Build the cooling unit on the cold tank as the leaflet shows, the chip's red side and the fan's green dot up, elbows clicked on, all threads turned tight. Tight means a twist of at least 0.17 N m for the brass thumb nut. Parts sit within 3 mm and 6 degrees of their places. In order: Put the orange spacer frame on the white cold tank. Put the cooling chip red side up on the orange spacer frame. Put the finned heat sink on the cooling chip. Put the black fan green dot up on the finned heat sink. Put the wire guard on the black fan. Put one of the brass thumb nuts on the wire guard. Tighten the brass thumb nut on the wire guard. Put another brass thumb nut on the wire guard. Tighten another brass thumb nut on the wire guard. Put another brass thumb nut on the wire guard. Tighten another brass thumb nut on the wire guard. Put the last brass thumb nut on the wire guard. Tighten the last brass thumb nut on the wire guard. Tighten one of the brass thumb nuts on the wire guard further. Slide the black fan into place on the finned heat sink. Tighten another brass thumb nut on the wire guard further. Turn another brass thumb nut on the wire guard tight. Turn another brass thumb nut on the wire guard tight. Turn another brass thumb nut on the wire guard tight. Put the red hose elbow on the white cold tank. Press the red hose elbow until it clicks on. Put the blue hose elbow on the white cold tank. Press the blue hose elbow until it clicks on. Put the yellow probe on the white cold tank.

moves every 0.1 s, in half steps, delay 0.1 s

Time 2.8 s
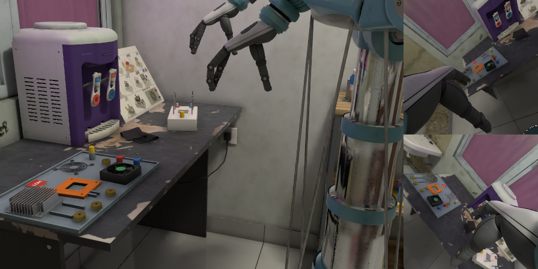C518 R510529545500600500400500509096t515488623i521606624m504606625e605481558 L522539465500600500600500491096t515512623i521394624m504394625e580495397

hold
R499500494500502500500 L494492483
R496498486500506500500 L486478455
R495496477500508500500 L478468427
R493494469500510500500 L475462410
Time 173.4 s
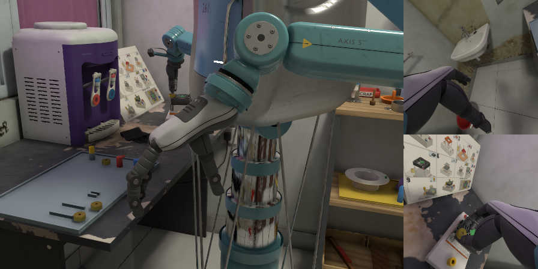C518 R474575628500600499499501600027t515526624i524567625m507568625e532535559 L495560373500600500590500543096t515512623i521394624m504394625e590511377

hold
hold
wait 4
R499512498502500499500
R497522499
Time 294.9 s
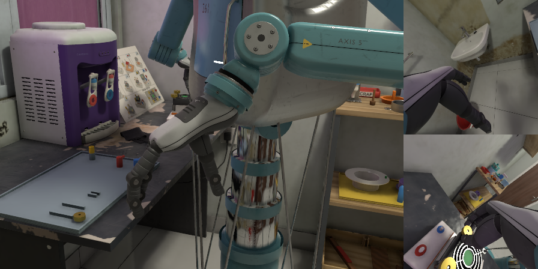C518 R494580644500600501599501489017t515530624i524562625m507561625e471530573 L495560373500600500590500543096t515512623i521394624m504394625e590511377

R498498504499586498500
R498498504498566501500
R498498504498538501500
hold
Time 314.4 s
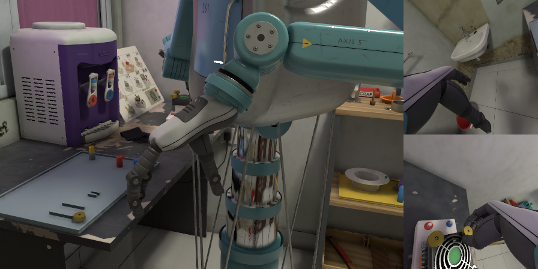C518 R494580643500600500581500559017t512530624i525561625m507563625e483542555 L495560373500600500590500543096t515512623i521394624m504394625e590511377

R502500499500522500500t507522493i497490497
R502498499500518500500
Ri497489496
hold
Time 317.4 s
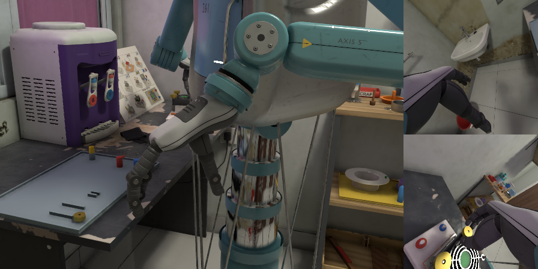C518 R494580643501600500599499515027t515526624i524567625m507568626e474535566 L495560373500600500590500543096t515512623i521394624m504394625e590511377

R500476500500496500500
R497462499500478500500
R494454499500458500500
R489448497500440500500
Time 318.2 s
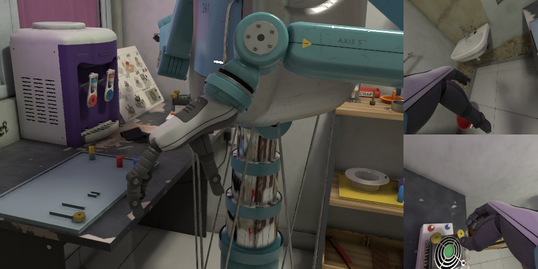C518 R488564641501600501571499571031t515524624i524569625m507570626e479540556 L495560373500600500590500543096t515512623i521394624m504394625e590511377

R444506478498424501500e542518462
R443514476498424501500e548514468
R446520477500426500500e552512475
R449524478500426500500
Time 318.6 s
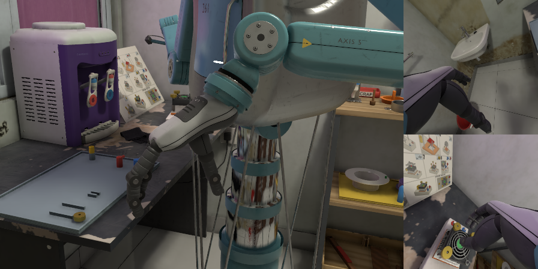C518 R476565636501600500522499598031t515524624i524569625m507570626e488544548 L495560373500600500590500543096t515512623i521394624m504394625e590511377

R449526475498424501500
R449526475498424501500
R450528477498424501500
R452528476498426501500
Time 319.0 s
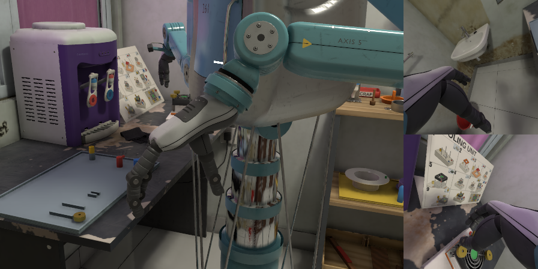C518 R465571631501600501466500594031t515524624i524569625m507570626e500546546 L495560373500600500590500543096t515512623i521394624m504394625e590511377

R454530475498426501500
R455528473498428501500
R459524476498434504500
R475516487498460504500
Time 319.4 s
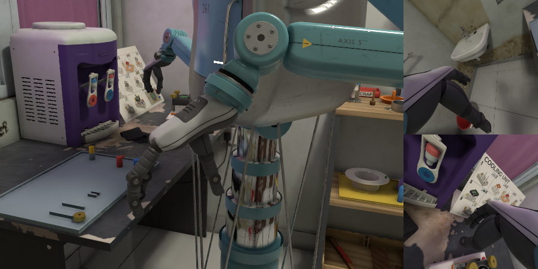C518 R455576625501600501423500563031t515524624i524569625m507570626e511544552 L495560373500600500590500543096t515512623i521394624m504394625e590511377

R491508496498486501500
hold
hold
R501500502
R501500502500500500500e526490515
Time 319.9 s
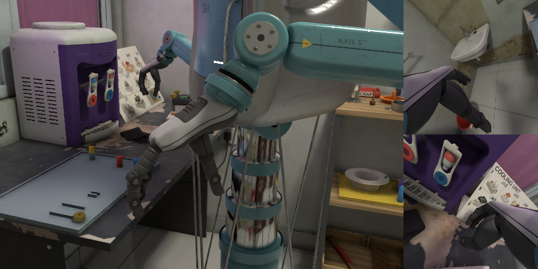C518 R453578624500600500416500554031t515524624i524569625m507570626e513543555 L495560373500600500590500543096t515512623i521394624m504394625e590511377

Re554476535
Re565466544
Re563462548
R500500500e558456551
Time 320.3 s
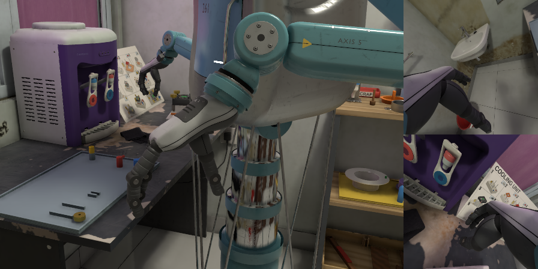C518 R453578624500600500416500554031t515524624i524569625m507570626e522538561 L495560373500600500590500543096t515512623i521394624m504394625e590511377

Re551452553
Re545448554
Re539444556
Re532440555
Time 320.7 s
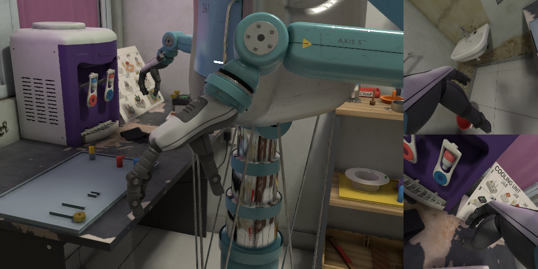C518 R453578624500600500416500554031t515524624i524569625m507570626e533528572 L495560373500600500590500543096t515512623i521394624m504394625e590511377

Re523442549
hold
Re505486511
R500500500
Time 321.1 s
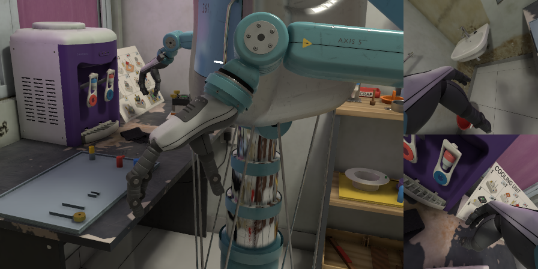C518 R453578624500600500416500554031t515524624i524569625m507570626e538518581 L495560373500600500590500543096t515512623i521394624m504394625e590511377

hold
hold
R495498480500494500500
R488496458500486500500
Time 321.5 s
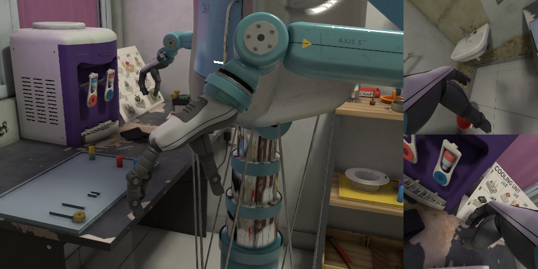C518 R453578624500600500416500553031t515524624i524569625m507570626e538517582 L495560373500600500590500543096t515512623i521394624m504394625e590511377

R483496438500480500500
R479496424500476500500
R476498409500470500500
R477500399500466500500
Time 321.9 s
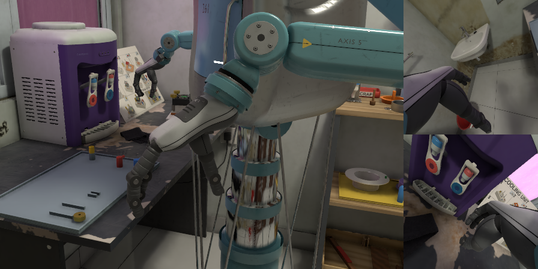C518 R449577612500600500409500542031t515524624i524569625m507570626e540518581 L495560373500600500590500543096t515512623i521394624m504394625e590511377

R477502394500466500500
R479502393500466500500
R480502392497466499500
R480502392497466499500
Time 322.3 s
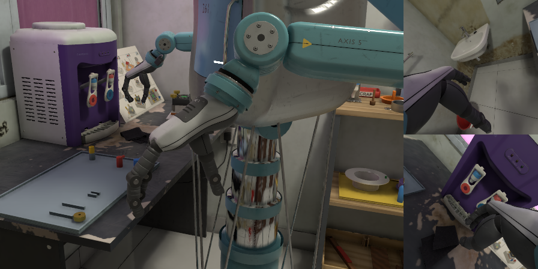C518 R445577589500600501402500518031t515524624i524569625m507570626e540519579 L495560373500600500590500543096t515512623i521394624m504394625e590511377

R480502392500466500500
R483504393500466500500
R485504392498466501500
R486504394498464501500
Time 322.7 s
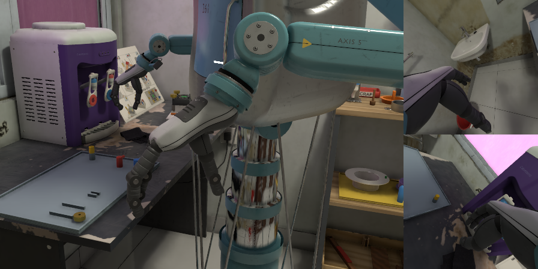C518 R441578566500600501400500493031t515524624i524569625m507570626e536523578 L495560373500600500590500543096t515512623i521394624m504394625e590511377

R488504392499466498500
R488504392499466498500
R488504392500466500500
R490506393498466501500
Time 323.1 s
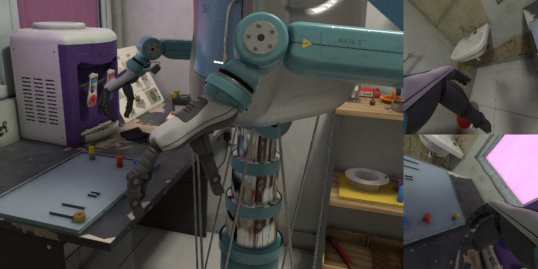C518 R438579543500600501405500467031t515524624i524569625m507570626e528528577 L495560373500600500590500543096t515512623i521394624m504394625e590511377

R492506392497466499500
R492506392499466498500e443534469
R492508392500466500500
R494508391498466501500
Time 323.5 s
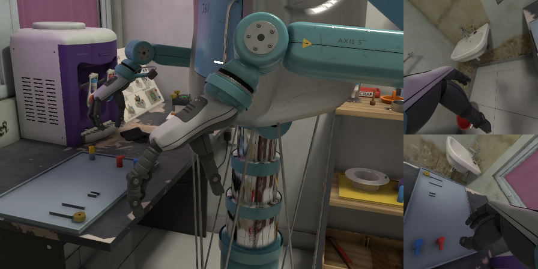C518 R436580520500600500417500445031t515524624i524569625m507570626e516535572 L495560373500600500590500543096t515512623i521394624m504394625e590511377

R497508392498466501500
R497510392499466498500
R497512392499466498500
R498512393500466500500
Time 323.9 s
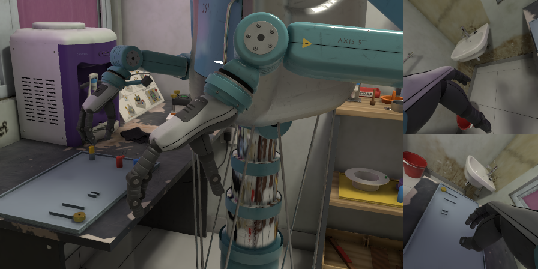C518 R435582496500600501433500425031t515524624i524569625m507570626e503541563 L495560373500600500590500543096t515512623i521394624m504394625e590511377

R500512394498466501500
R502514393497466499500e448510431
R502518393499466498500e438502437
R501522396500466500500e429494443
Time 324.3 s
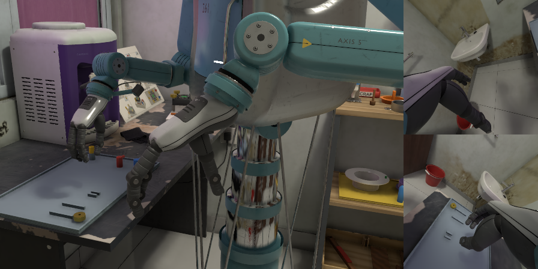C518 R435585473500600500454500411031t515524624i524569625m507570626e490544549 L495560373500600500590500543096t515512623i521394624m504394625e590511377

R502526405498468501500e430488452
R506528414497472499500e428480460
R505530431499476498500e437478463
R503534449500480500500e460484461
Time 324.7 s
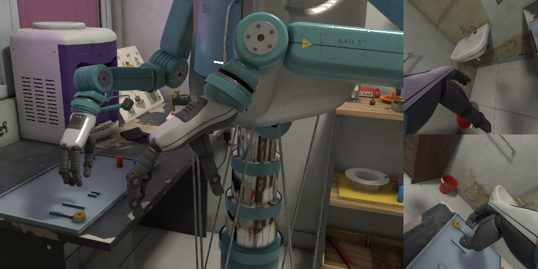C518 R436590452500600501477501403031t515524624i524569625m507570626e475542538 L495560373500600500590500543096t515512623i521394624m504394625e590511377

R502536466498484501500
R502534480497488499500
R501520490
R501508497500498500500
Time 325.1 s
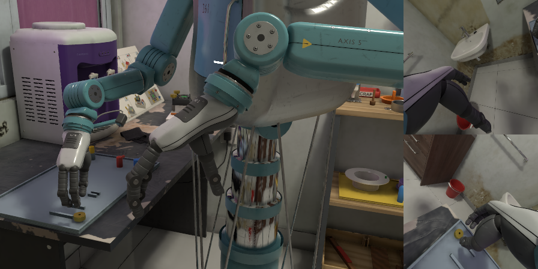C518 R437598444500600500489500401031t515524624i524569625m507570626e469539531 L495560373500600500590500543096t515512623i521394624m504394625e590511377

hold
hold
hold
R500514500
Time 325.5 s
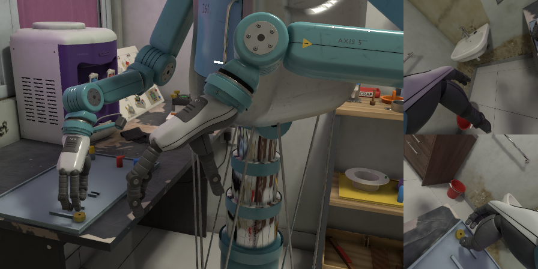C518 R437599443500600500490500400031t515524624i524569625m507570626e469539530 L495560373500600500590500543096t515512623i521394624m504394625e590511377

R499526498500498500500
R499530498
R499528498
R500524500
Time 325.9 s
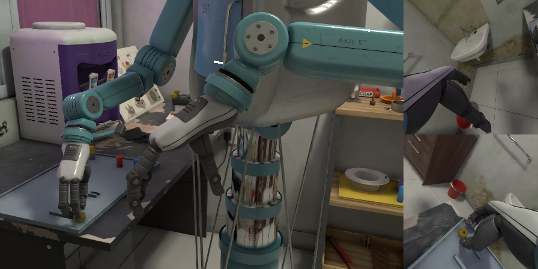C518 R437604443500600500491500400031t515524624i524569625m507570626e469539529 L495560373500600500590500543096t515512623i521394624m504394625e590511377

R500518500
hold
hold
hold
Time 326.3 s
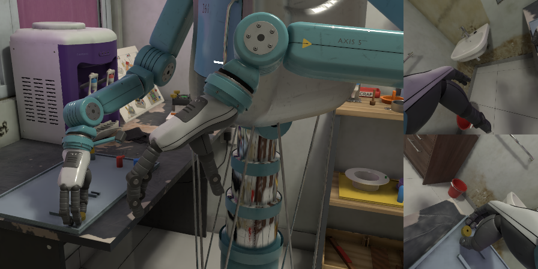C518 R437607443500600500491500400031t515524624i524569625m507570626e469539527 L495560373500600500590500543096t515512623i521394624m504394625e590511377

Rt500505500i500496500m500494500
hold
Ri500496500m500494500
Rt500504500i500496500m500494499
Rt500504500i500496500m500494500
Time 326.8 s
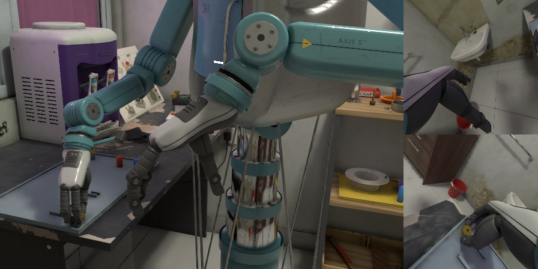C518 R437607443500600500491500400022t515528624i524565625m507564626e469539527 L495560373500600500590500543096t515512623i521394624m504394625e590511377

Rt500499500i500496500m500499500
Rt500503499i500499500m499499499
Rt500508498i499499499m499498498
Rt501512497i499498499m499496498
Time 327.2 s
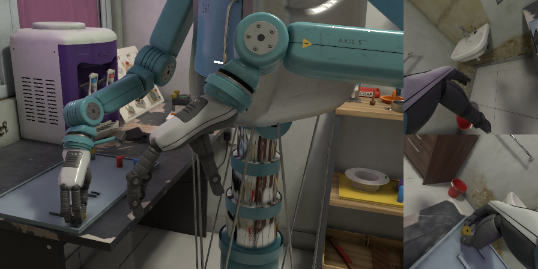C518 R437607443500600500491500400020t515528624i524563626m506562625e469539527 L495560373500600500590500543096t515512623i521394624m504394625e590511377

Rt501507498i499498499m500498499
Ri500496499m500497499
Rt500506499
Rm500496499
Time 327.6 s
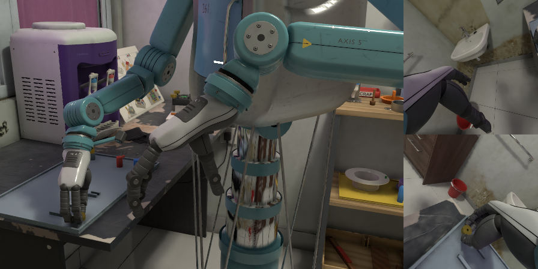C518 R437607443500600500491500400018t516530624i524565625m506562625e469539527 L495560373500600500590500543096t515512623i521394624m504394625e590511377

Ri499495499
Rt500508498
R500496500
R500488500t501509498
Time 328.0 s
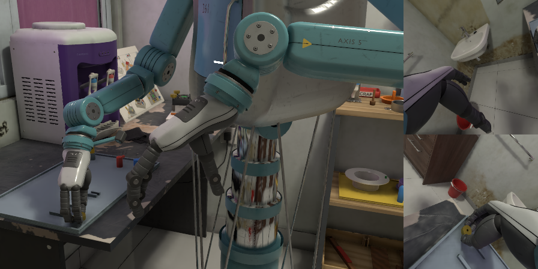C518 R437607443500600500491500400018t515530624i524564625m506561625e469539527 L495560373500600500590500543096t515512623i521394624m504394625e590511377

R500476500i499495499m500496499
R499466503
R496458517
R491448534i499494498
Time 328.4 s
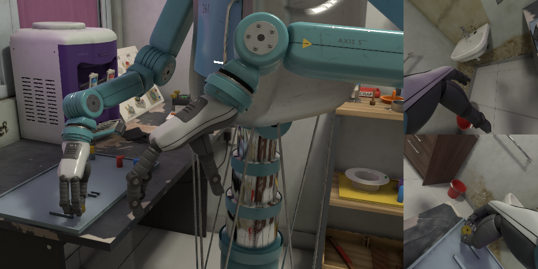C518 R437601444500600500491500400017t515530624i524564626m506561625e469539529 L495560373500600500590500543096t515512623i521394624m504394625e590511377

R486442558499500498500t501509497
R483444579t501510497m500496498
R484450592
R484456597
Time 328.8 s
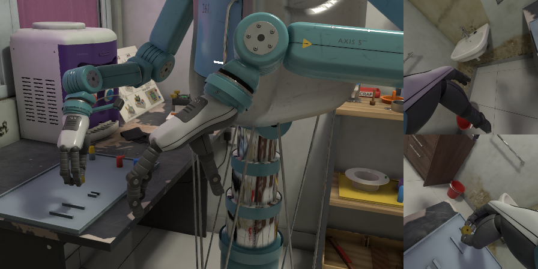C518 R433589457500600500491500400017t515530624i524564625m506561625e467538542 L495560373500600500590500543096t515512623i521394624m504394625e590511377

R487462593500500500500
R492468585
R497474575
R501478563
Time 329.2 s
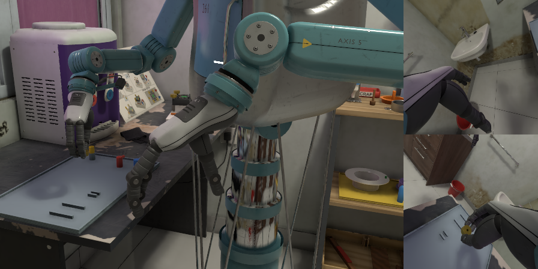C518 R431581476500600499491499400017t515530624i524564625m506561625e467534561 L495560373500600500590500543096t515512623i521394624m504394625e590511377

R503484543
R503492520
hold
hold
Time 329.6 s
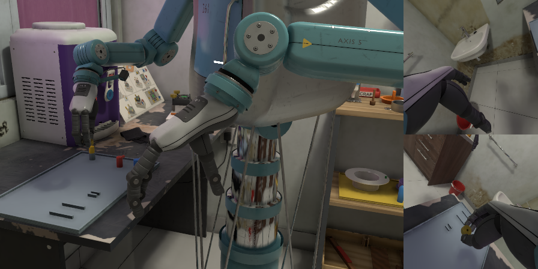C518 R432579484500600499491499400017t515530624i524564625m506561625e468530570 L495560373500600500590500543096t515512623i521394624m504394625e590511377

Re507506496
Re523518484
Re537530472
Re543536464
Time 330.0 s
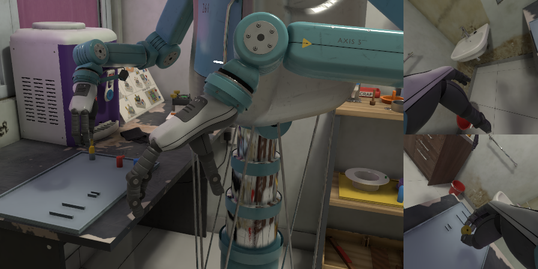C518 R431578484500600499491499400017t515530624i524564625m506561625e470532568 L495560373500600500590500543096t515512623i521394624m504394625e590511377

Re545536458
Re544532454
Re533522463
hold
